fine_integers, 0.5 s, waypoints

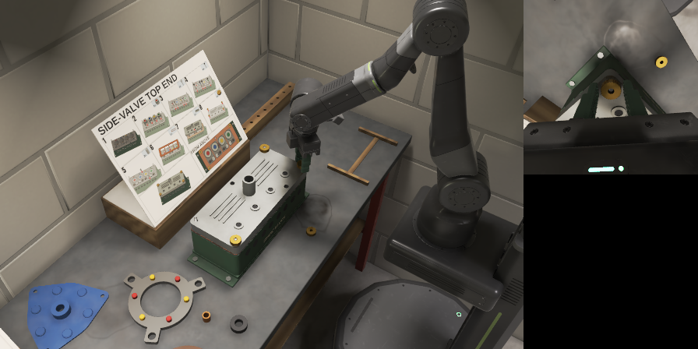R 454 94 158, 0 0 -100, -79 61 0, 35. Base. Camera -27 996 1149, 39 -58 -71, -82 -57 0
45420,9362,15810,13858,-28191,-7,3459,0,0,0

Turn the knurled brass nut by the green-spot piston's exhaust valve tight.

45398,9429,15825,25971,-17625,-24,3459,-3,5,0
